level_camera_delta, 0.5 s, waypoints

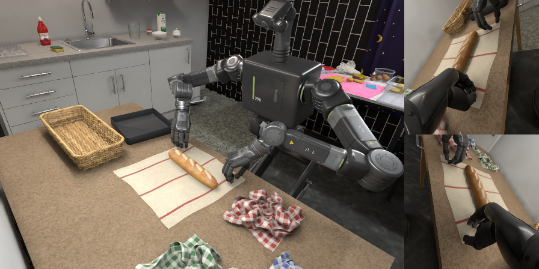R -53 587 941, 0 100 0, -1 0 -100, 25, tips 15 23 125, 21 62 125, 4 63 125, -13 61 122, -28 63 109. L 142 590 734, 0 100 0, 100 0 -9, 2, tips 16 -43 121, 21 -58 123, 4 -61 123, -12 -62 122, -28 -64 109. Base. Camera 603, 2 50 87, 100 -4 0

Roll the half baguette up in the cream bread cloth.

R500501501500500500488t500501500i500488501m500489500r500490500l501489500 L500501500500500500498t500501504i500503503m500506502r500510500l500510500 B500500500
